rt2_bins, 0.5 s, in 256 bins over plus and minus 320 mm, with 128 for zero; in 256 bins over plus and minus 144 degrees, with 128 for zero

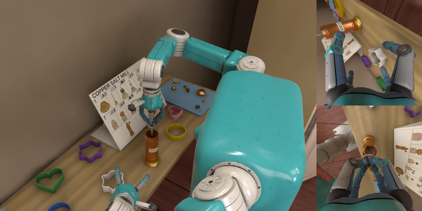R 339 -62 1045, 0 0 -100, 33 -94 0, 10, tips 0 -9 122, 9 0 123, 0 14 123, -15 0 123. L 338 145 909, 28 -77 -58, -66 28 -69, 105, tips 0 46 122, 73 0 123, 0 -73 123, -51 0 123. Base. Camera 56 627 1697, 28 -74 -62, -93 -36 1

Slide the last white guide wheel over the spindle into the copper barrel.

0 128 128 124 128 128 128 255 128 128 128 128 128 128 128 128 128 128 128 128 128 128 128 128 128 128 41 128 128 128 128 128 128 128 128 128 128 128 128 128 128 128
